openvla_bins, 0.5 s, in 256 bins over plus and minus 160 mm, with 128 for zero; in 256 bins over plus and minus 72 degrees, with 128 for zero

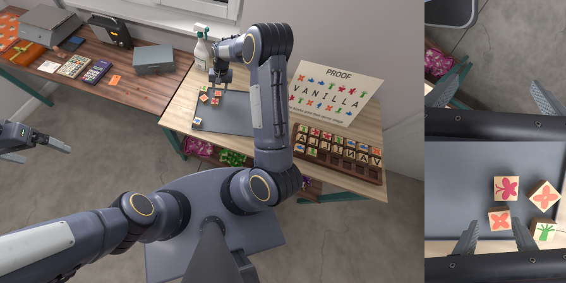R 39 -275 828, 0 41 91, -100 -6 3, 49. L -478 36 438, 0 41 91, -97 23 -10, 110. Base. Head -14 66. Camera 709, 0 -41 -91

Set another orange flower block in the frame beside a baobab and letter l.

124 126 134 127 127 125 114 128 128 128 128 128 128 255 128 128 128 128 128
